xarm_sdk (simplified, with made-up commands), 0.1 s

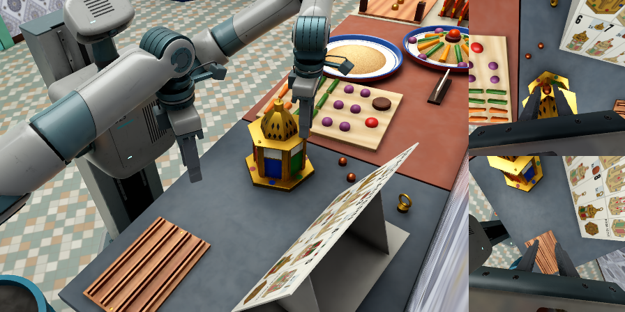R 454 -98 240, 0 0 -100, 88 -47 0, 42. L 508 240 150, 0 0 -100, 36 -93 0, 32. Base. Camera 939 -449 794, -53 52 -67, 75 66 -8
right.set_servo_cartesian([453.8, -98.0, 240.4, -179.9, 0.0, 61.8])
right.set_gripper_position(282)
left.set_servo_cartesian([508.3, 239.6, 150.2, -179.9, 0.3, 21.3])
left.set_gripper_position(210)
base.move(0.0, 0.0, 0.0)

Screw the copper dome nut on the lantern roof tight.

right.set_servo_cartesian([454.0, -98.0, 240.3, -179.9, 0.0, 61.8])
left.set_servo_cartesian([508.4, 239.8, 150.3, -179.9, 0.3, 58.3])
left.set_gripper_position(183)
base.move(-0.1, 0.1, 0.0)
